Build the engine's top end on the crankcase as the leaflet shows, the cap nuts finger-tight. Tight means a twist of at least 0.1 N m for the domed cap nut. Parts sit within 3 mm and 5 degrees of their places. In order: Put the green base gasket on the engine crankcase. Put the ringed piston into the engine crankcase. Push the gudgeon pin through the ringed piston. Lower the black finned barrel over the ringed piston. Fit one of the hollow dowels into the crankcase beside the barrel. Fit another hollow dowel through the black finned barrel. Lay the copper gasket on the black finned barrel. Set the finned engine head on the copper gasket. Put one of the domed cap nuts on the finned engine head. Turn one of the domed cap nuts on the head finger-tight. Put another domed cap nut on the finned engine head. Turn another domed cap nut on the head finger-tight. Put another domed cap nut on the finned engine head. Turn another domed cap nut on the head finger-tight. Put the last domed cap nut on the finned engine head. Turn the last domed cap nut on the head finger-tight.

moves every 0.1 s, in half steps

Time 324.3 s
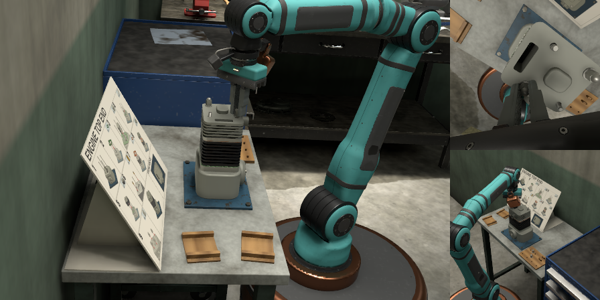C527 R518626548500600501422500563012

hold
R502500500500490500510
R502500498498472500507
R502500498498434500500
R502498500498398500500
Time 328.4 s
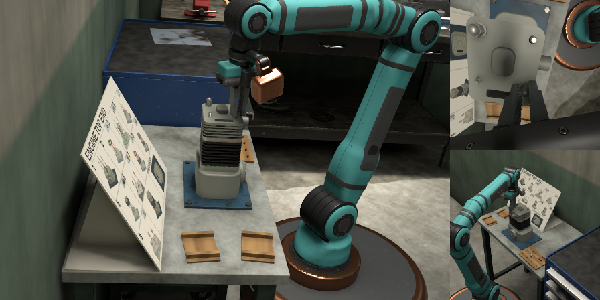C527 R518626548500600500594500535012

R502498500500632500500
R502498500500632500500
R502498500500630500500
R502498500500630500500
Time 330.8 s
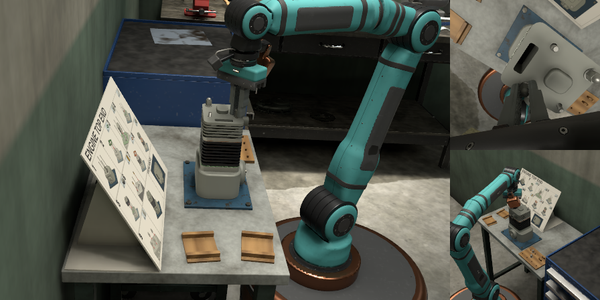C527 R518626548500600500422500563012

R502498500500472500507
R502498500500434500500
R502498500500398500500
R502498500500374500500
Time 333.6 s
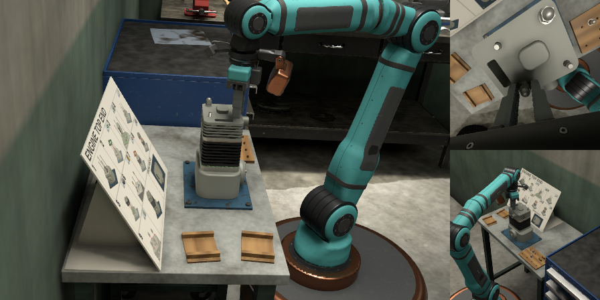C527 R518626548500600500520500598019

R502498502500484500500
hold
R502498500
R502498500500506500500
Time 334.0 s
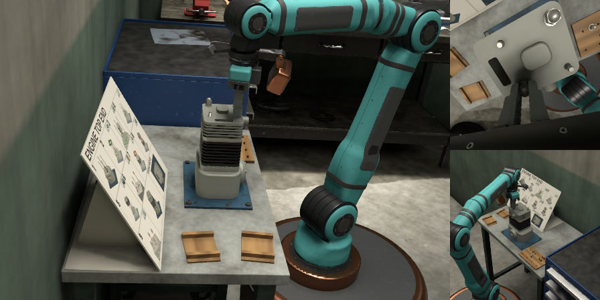C527 R518626548501600500516500599012

R502498500500542500500
R502498500500586500500
R502498500500618500500
R502498500500630500500
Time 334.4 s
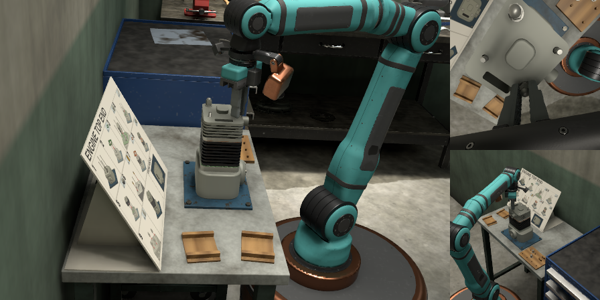C527 R518626548501600500564500577012

R502498500500632500500
R502498500500632500500
R502498500500632500500
R502498500502632500500
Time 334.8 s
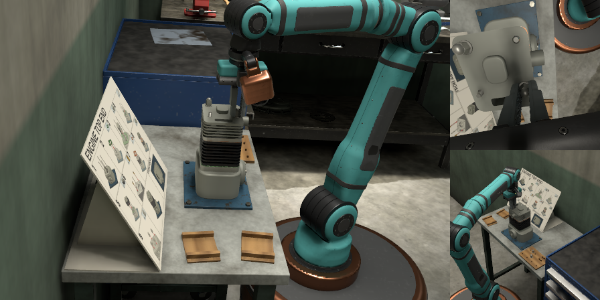C527 R518626548500600500600500504012

R502498500502632500500
R502498500500630500500
R502498500500630502500
R502498500500632502500
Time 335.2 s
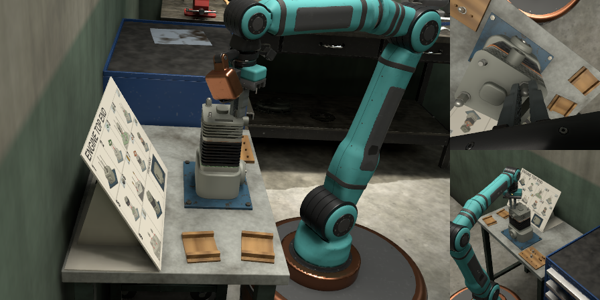C527 R518626548500600500571500430012

R502498500500632500500
R502498500500632500500
R504498500500632500500
R504498500500632500500
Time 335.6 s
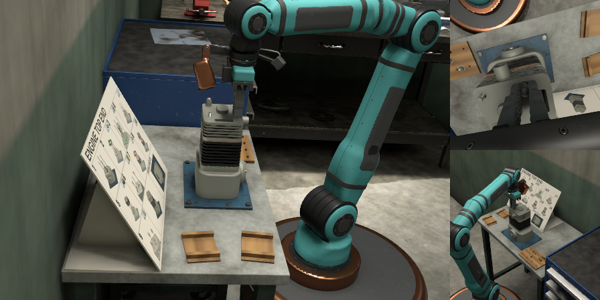C527 R518626548500600500495500400012

R504498500500632500500
R504498500500632500500
R504498500500632500500
R502498500502632500500
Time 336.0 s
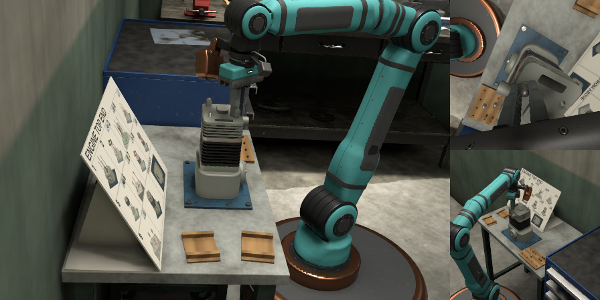C527 R518626548500600500423500436012

R502498500502630500500
R502498500500630500500
R502498500500632500500
R502498500500632500500
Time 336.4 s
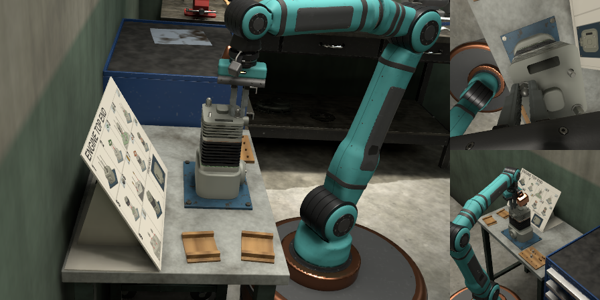C527 R518626548500600500401500514012

R502498500500630500500
R502498500500598500500
R502498500500554500500
hold
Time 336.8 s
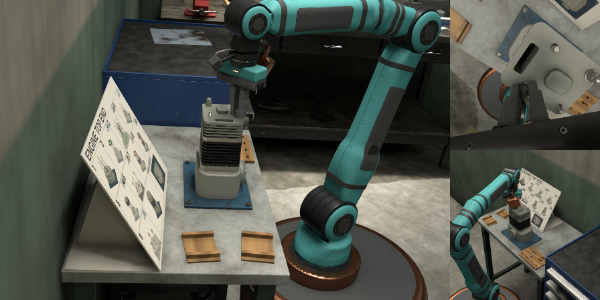C527 R518626548500600500422500563012

hold
hold
R502498500500488500510
R502498500500472500507
R502498500500434500500
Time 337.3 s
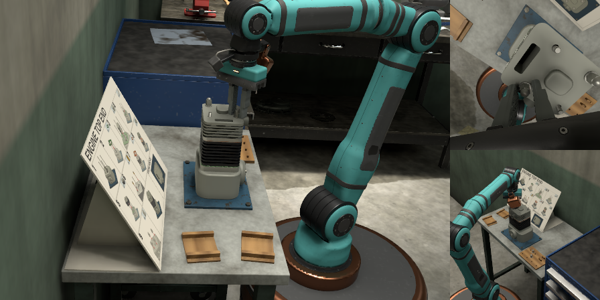C527 R518626548500600500418500558019

R502498500500398500500
R502498500500374500500
R502498500500368500500
R502498500500368500500
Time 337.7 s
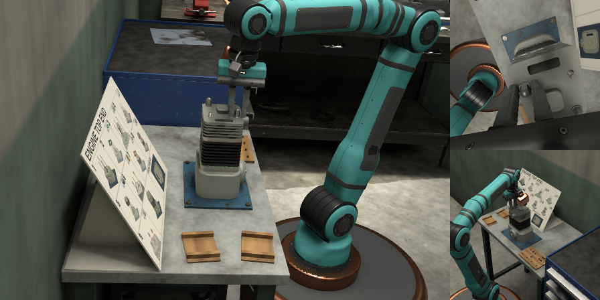C527 R518626548500600500400500492019

R502498500500368500500
R502498500498368502500
R504498502498368500500
R504498502498368500500
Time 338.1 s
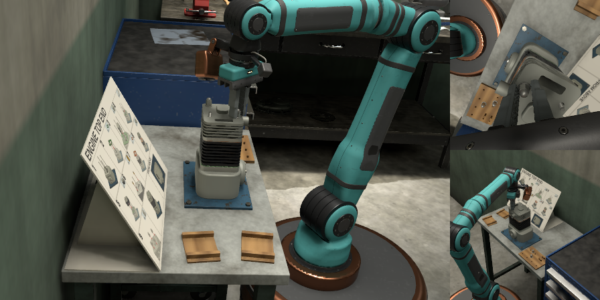C527 R518626548500600500439500421019

R502498502500366500500
R502498500500366502500
R502498500500368500500
R504498500498368500500
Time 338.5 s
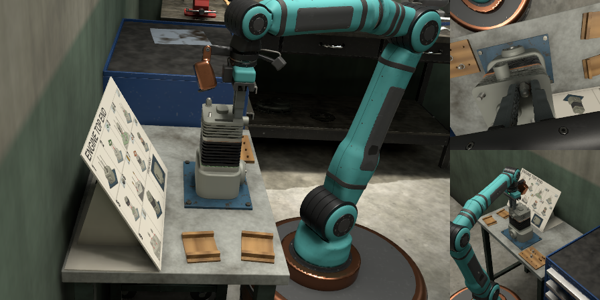C527 R518626548500600500519500402019

R502498500498368500500
R502498502498368500500
R502498502500368500500
R502498502500368500500
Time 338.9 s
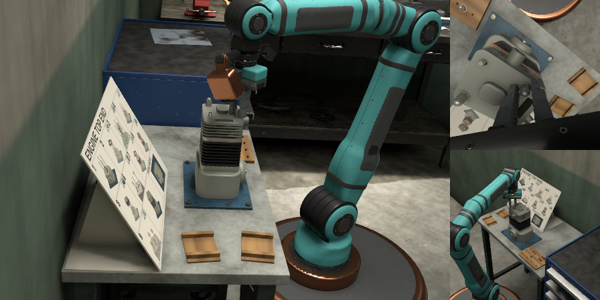C527 R518626548500600500585500448019

R502498500500366500500
R502498500500366500500
R502498500500368500500
R502498500500368500500
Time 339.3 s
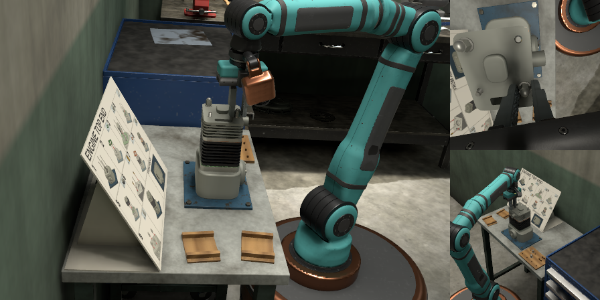C527 R518626548500600500596500529019

R502498502500368500500
R502498502500370500500
R502498500500384500500
R502498500500406500500
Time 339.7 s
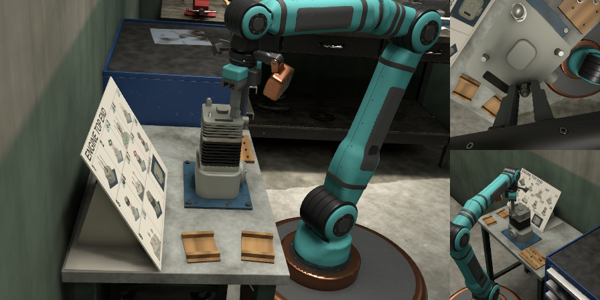C527 R518626548500600500545500589019

R502498500502436500500
R502498502502464500481
R502498500500484500500
hold
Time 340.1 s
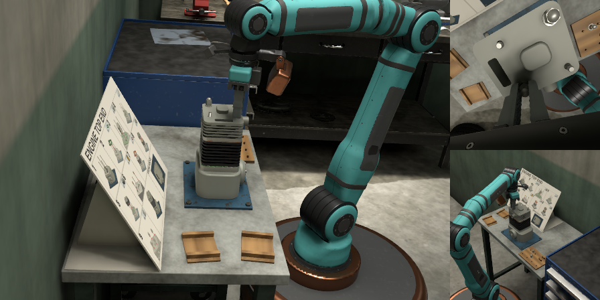C527 R518626548500600500516500599012

R502498500
R502498500500506500500
R502498500500542500500
R502498500500586500500
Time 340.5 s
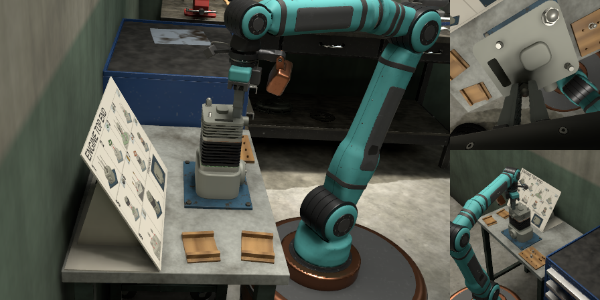C527 R518626548500600500523500597012

R502498500500620500500
R502498500500630500500
R502498500500632500500
R502498500500630500500
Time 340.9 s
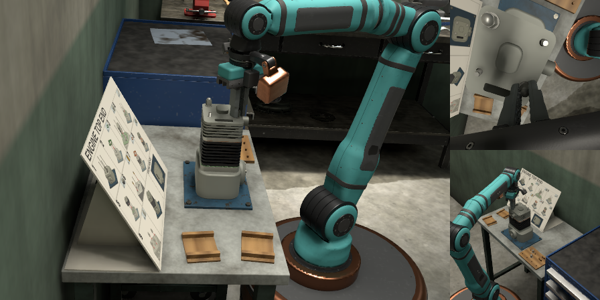C527 R518626548500600500585500553012

R502498500500632500500
R502498500500632500500
R502498500500632500500
R502498500500630500500
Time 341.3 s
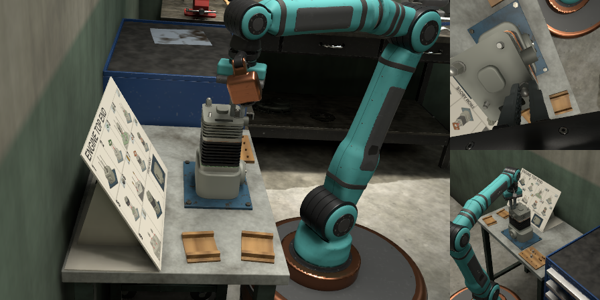C527 R518627548500600500596500473012

R502498500500632500500
R502498500500632500500
R502498500500632500500
R502498500500632500500
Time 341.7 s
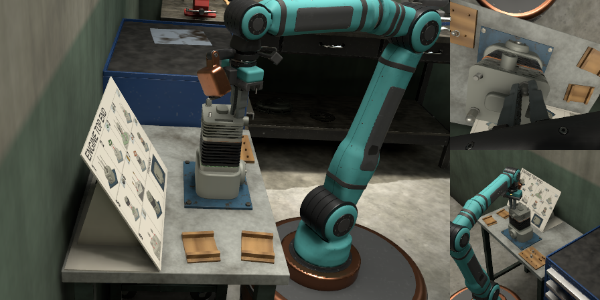C527 R518627548500600500545500411012

R502498500500632500500
R502498500500632500500
R502498500500630500500
R502498500500630500500
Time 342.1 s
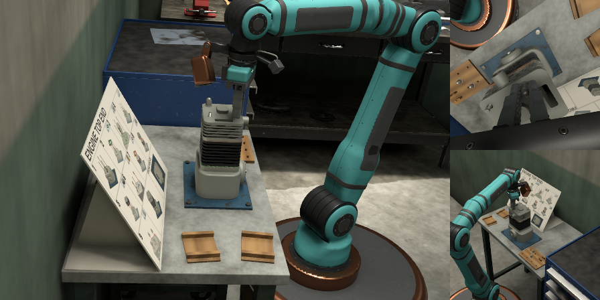C527 R518627548500600500465500406012

R502498500500632500500
R502498500500632500500
R502498500500632500500
R502498500500632500500
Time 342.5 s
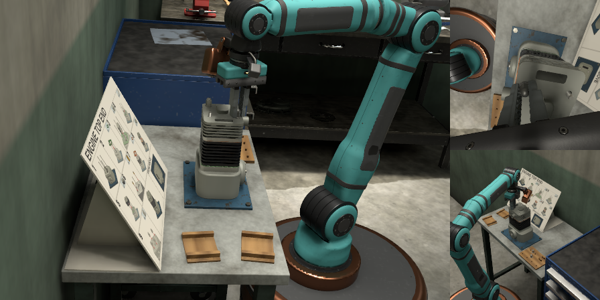C527 R518627548500600500407500463012

R502498500500632500500
R502498500500632500500
R502498500500630500500
R502498500500598500500
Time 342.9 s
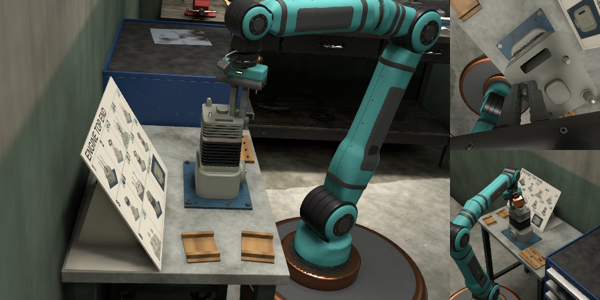C527 R518627548500600500410500543012

R502498500500554500500
hold
hold
hold
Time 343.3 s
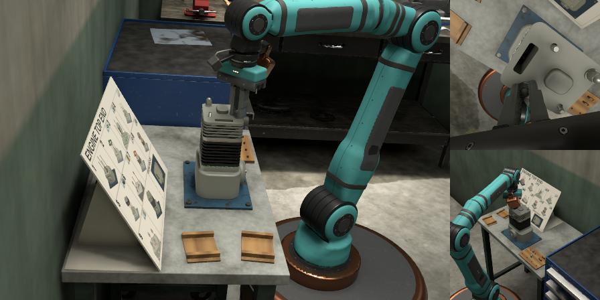C527 R518627548500600500423500563012

R502498500500488500510
R502498500500470500507
R502498500500432500500
R502498500500398500500
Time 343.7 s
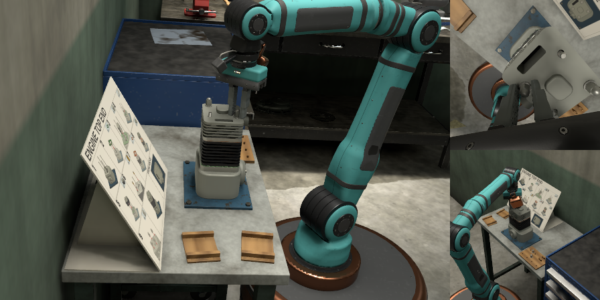C527 R518627548500600500409500541019

R502498500500376500500
R502498500500370500500
R504498500500368500500
R504498502500366500500
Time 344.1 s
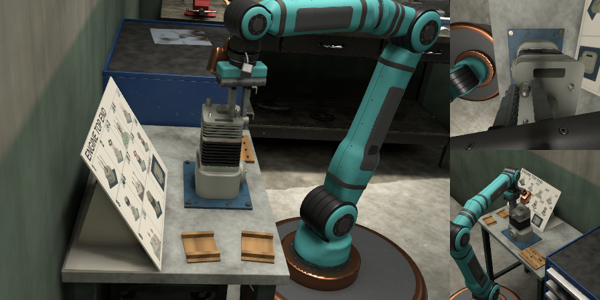C527 R518627548500600500408500462019

R502498502500366500500
R502498502500368502500
R502498500498368500500
R504498500498368500500
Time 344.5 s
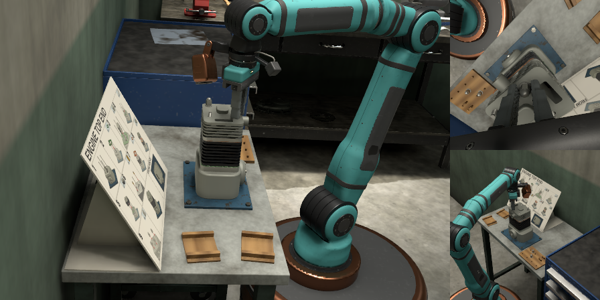C527 R518627548500600500467500406019

R502498500500368500500
R502498500500368502500
R502498500500368500500
R502498502498366500500
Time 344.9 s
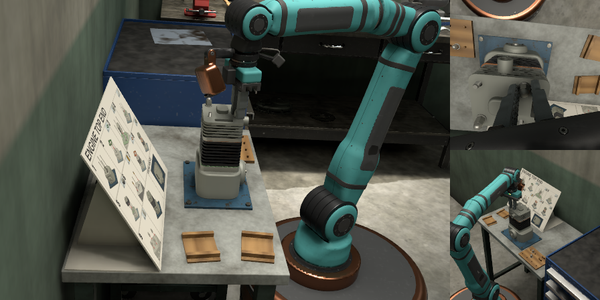C527 R518627548500600500548500412019

R502498502500366500500
R502498502500368500500
R502498500500368500500
R500500500500368498500
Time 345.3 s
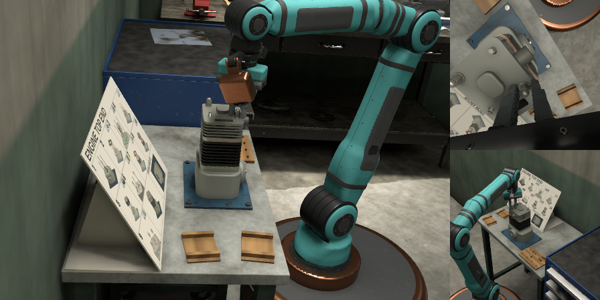C527 R518627548500600500597500477019

R502498500500368498500
R502498500500368500500
R502498500500368500500
R502498502500366500500
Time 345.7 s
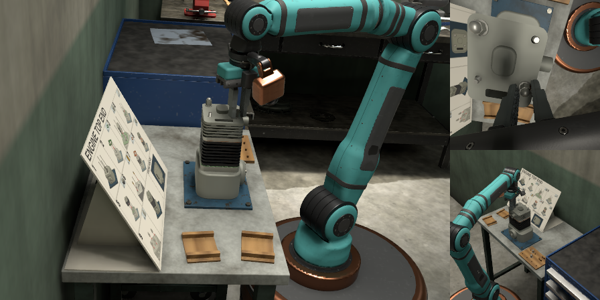C527 R518627548500600500582500557019

R502498502500370498500
R502498502500384498500
R502498500500406500500
R502498500500436500500
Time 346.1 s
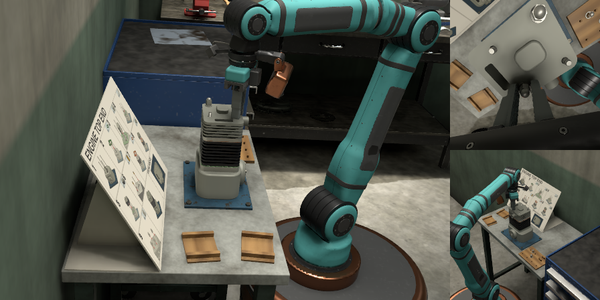C527 R518627548500600500527500596019

R504498500500464500481
R502498500500484500500
R502498500
hold
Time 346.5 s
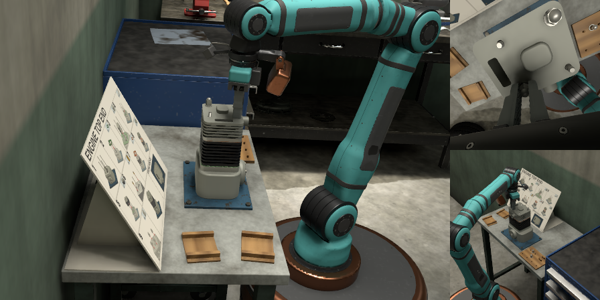C527 R518627548501600500516500599012

R502498500500506500500
R502498500500542500500
R502498500500584500500
R502498500500616500500
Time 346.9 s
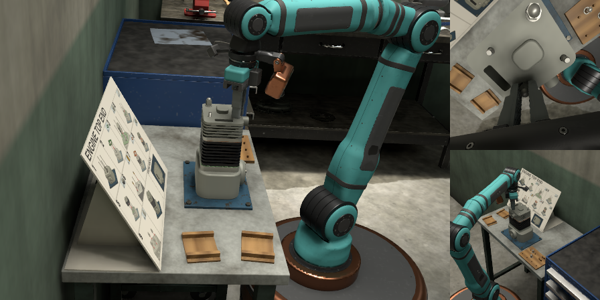C527 R518627548501600500546500589012

R502498500500626500500
R502498500500628500500
R502498500500630500500
R502498500500630500500
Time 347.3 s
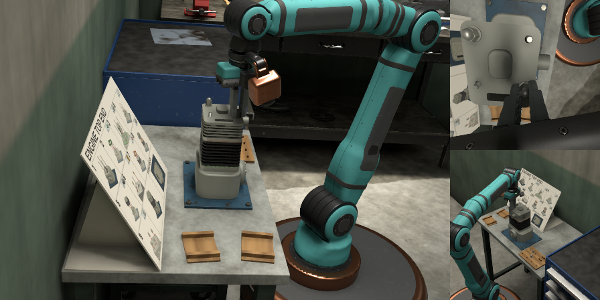C527 R518627548501600500596500527012

R502498500500628500500
R502498500500628500500
R502498500502628500500
R502498500502630500500
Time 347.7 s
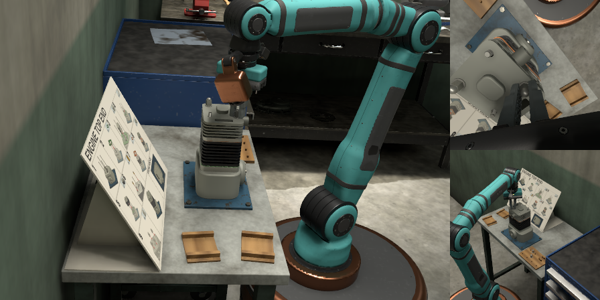C527 R518627548501600500586499449012

R502498500500628500500
R502498500500628502500
R502498500500628502500
R502498500500630502500
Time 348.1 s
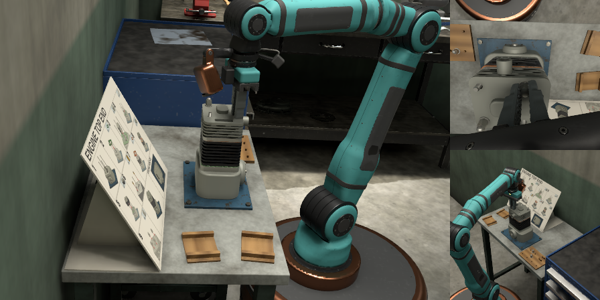C527 R518627548500600500522500403012

R502498500500630500500
R502498500500628500500
R502498500500628500500
R502498500500628500500
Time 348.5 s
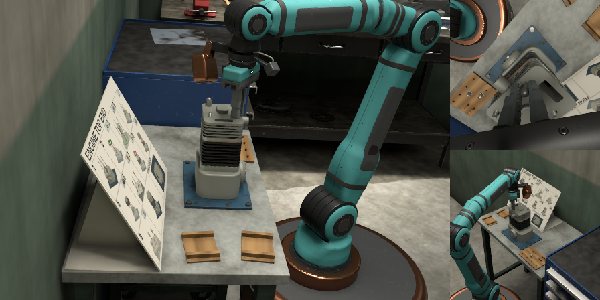C527 R518627548500600500445500417012

R502498500502628500500
R502498500502630500500
R502498500500626500500
R502498500500590500500
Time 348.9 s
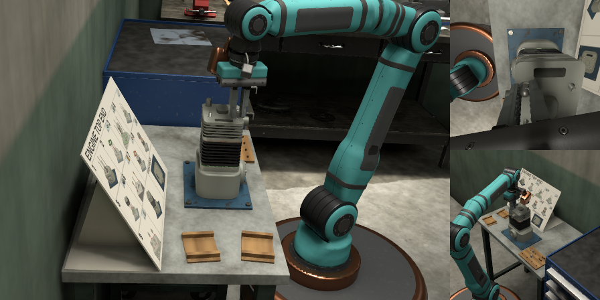C527 R518627548500600500402500480014

R502498500500546500500
hold
hold
hold
R502498500500502500510
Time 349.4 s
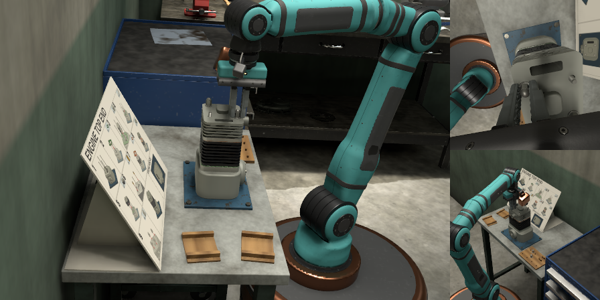C527 R518627548500600500400500491014

R502498500500502500506
hold
hold
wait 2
R502472502500498500500
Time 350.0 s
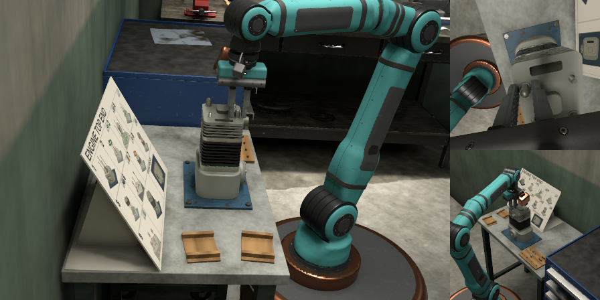C527 R518627548500600500400500492020

R502448506498494504500
R504438528495480514500
R503450552492464527500
R503472576491450543500
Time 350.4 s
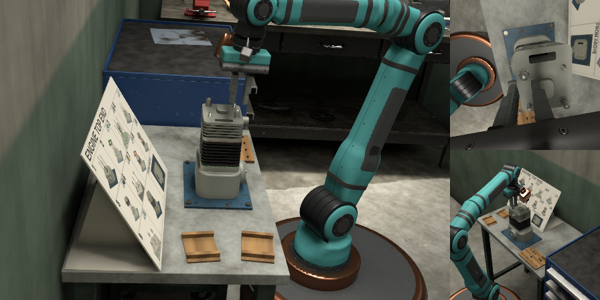C527 R518618552493600497402493481020

R499494584493440554500
R499514588504432562500
R499524586516428563500
R501532586533424554500
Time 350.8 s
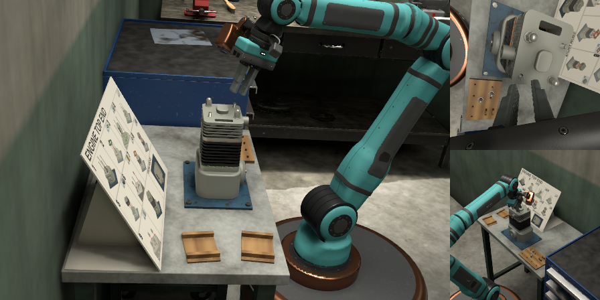C527 R518619567463592488425462445020

R505540586547420541500
R507548586558418527500
R507554586563416516500
R509560584565416510500
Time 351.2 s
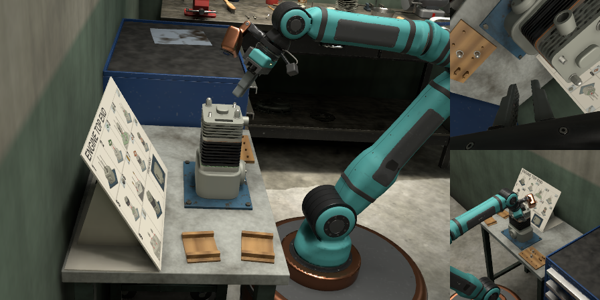C527 R519627583450586492472475407020

R509564580566416504500
R510570576564418496500
R512574569557418483500
R516580563548420467500
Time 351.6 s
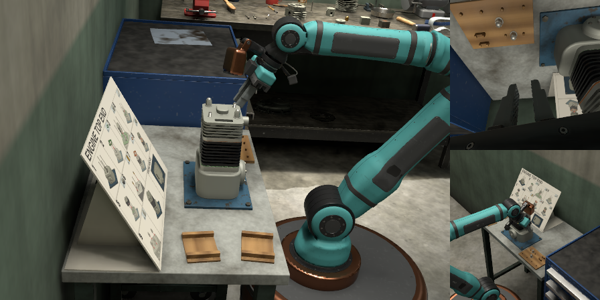C527 R521639596452588501524513404020

R517580555537424452500
R519586549525428442500
R518590541512434439500
R516590531505442446500
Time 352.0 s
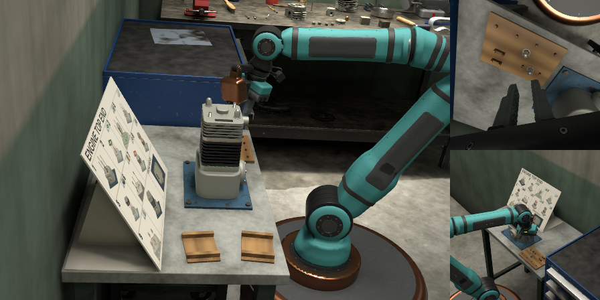C527 R524655606482598502569514429020

R513578519502456460500
R509560512499470476500
R506532504
R502512502500494496500
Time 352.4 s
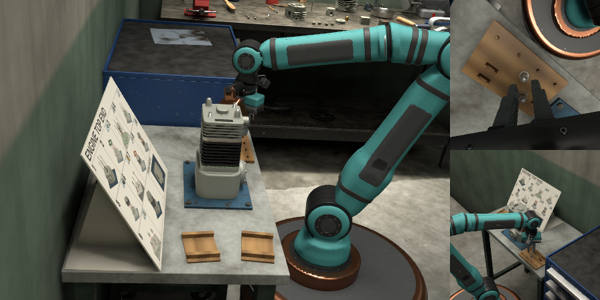C527 R526667608500600500584500446020

hold
R500498500500500500500
hold
hold
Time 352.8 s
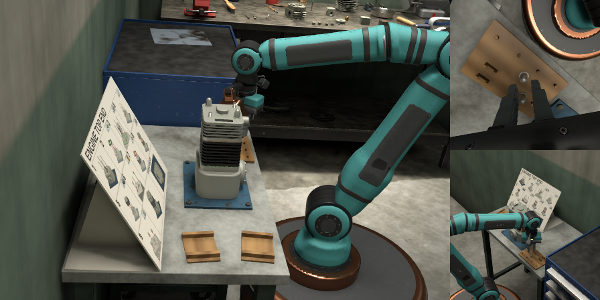C527 R526667608500600500584499446020

R498518500
R498536500500502502500
R498544500
R500538500
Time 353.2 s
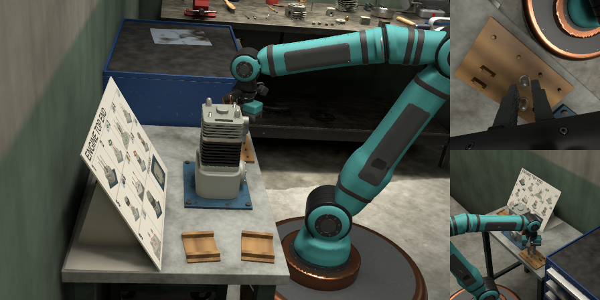C527 R525673608500600500584500445020

R500530500
R500526500
R502516500
hold
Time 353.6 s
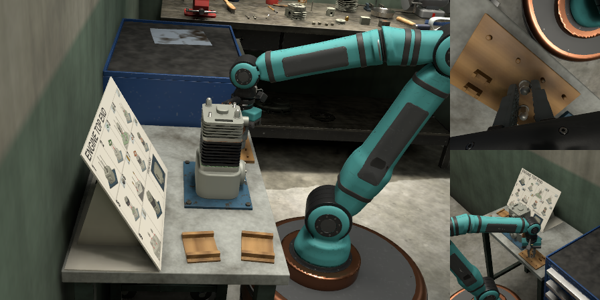C527 R525677608500600500584500445020

R502500502
hold
hold
R500498500500500500480
